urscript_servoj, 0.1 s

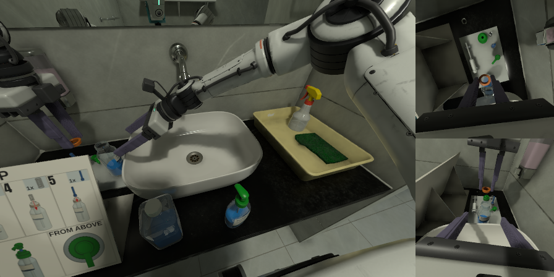R joints 118 7 -135 82 29 26 -96, 534 147 160, 12 84 -53, 99 -14 0, 96. L joints 119 38 -115 72 -67 92 -69, 547 289 184, 0 0 -100, 99 -15 0, 35. Torso joints 241. Base. Camera 151 -22 460, 72 -19 -67, -26 -97 0
servoj([2.0630, 0.1266, -2.3649, 1.4334, 0.5087, 0.4520, -1.6726]) # right
rq_move(63) # right
servoj([2.0845, 0.6652, -2.0084, 1.2593, -1.1676, 1.5982, -1.2052]) # left
rq_move(186) # left
set_torso([0.241])
set_base([0.000, 0.000, 0.0000])

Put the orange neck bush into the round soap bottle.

servoj([2.0620, 0.1256, -2.3648, 1.4329, 0.5087, 0.4508, -1.6731]) # right
servoj([2.1005, 0.5985, -2.0021, 1.2604, -1.1244, 1.5973, -1.0291]) # left
rq_move(205) # left
